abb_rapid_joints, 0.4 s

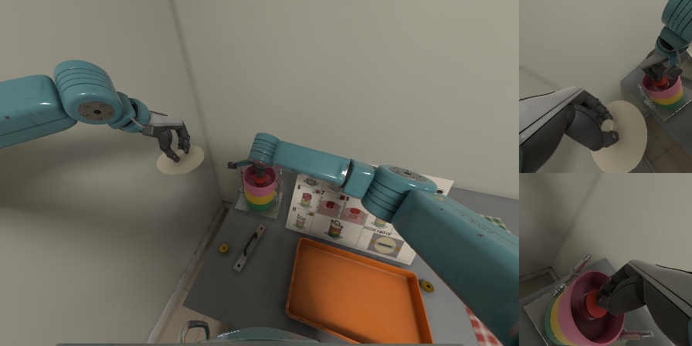R joints 73 9 -79 79 32 -80 71, 571 1 168, 0 0 -100, 100 -2 0, 0, tips 14 42 123, 21 51 126, 4 49 124. L joints 103 58 -89 117 70 -69 48, 500 217 327, 0 0 -100, -97 26 0, 20, tips 15 -28 124, 21 -63 125, 3 -63 125. Torso joints 351. Base. Head 0 46. Camera 134 0 629, 69 0 -72, 0 -100 0
T_ROB_R: MoveAbsJ [73.3,8.9,-79.3,79.1,32.4,-79.7,71.2], vmax, fine, tool0;
T_ROB_R: g_MoveTo 0.0;
T_ROB_R: Set_thumb [14.5,42.3,123.5];
T_ROB_R: Set_index [21.3,51.4,125.6];
T_ROB_R: Set_middle [4.0,49.2,124.3];
T_ROB_L: MoveAbsJ [103.1,58.0,-89.3,116.7,70.2,-68.7,48.0], vmax, fine, tool0;
T_ROB_L: g_MoveTo 20.2;
T_ROB_L: Set_thumb [15.1,-27.7,124.2];
T_ROB_L: Set_index [21.0,-63.1,125.1];
T_ROB_L: Set_middle [3.3,-62.7,125.1];
Set_torso [351.5];
Set_base [0.0,0.0,0.0];
Set_head [0.0,46.0];

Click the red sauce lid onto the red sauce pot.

T_ROB_R: MoveAbsJ [72.7,8.7,-79.6,78.3,31.9,-78.8,71.3], vmax, fine, tool0;
T_ROB_R: Set_thumb [14.8,43.5,122.4];
T_ROB_R: Set_index [21.4,49.3,124.7];
T_ROB_R: Set_middle [4.0,48.7,123.9];
T_ROB_L: MoveAbsJ [103.1,57.9,-89.3,116.6,70.3,-68.7,48.0], vmax, fine, tool0;
T_ROB_L: g_MoveTo 5.2;
T_ROB_L: Set_thumb [15.3,-42.5,120.2];
T_ROB_L: Set_index [20.3,-54.3,122.9];
T_ROB_L: Set_middle [4.1,-55.9,122.3];
Set_base [0.1,-0.1,0.0];
Set_head [0.2,46.0];
